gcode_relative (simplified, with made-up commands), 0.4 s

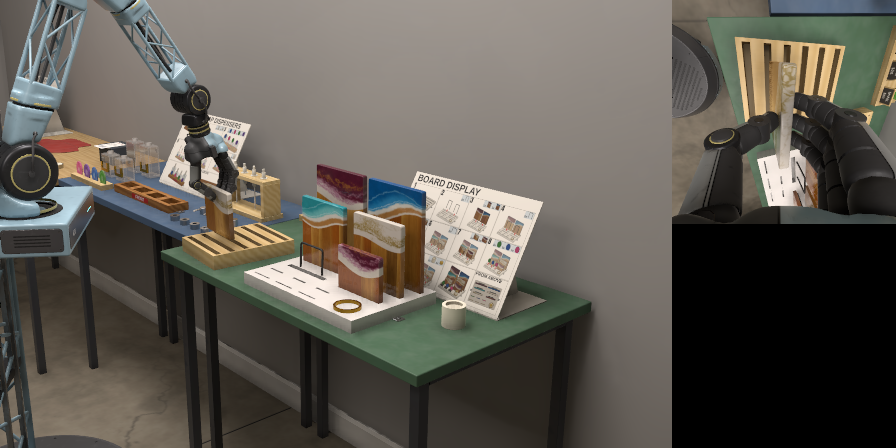R 500 311 197, 21 15 -97, 86 44 25, 10, tips 0 -18 175, 30 15 178, 0 15 177, -30 15 178. Base. Camera 595 -2060 812, 10 95 -29, 99 -10 0

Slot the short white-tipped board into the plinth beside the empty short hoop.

G91 G1 X44.9 Y-53.4 Z10.6 A0.0 B0.1 C1.3 S0.0
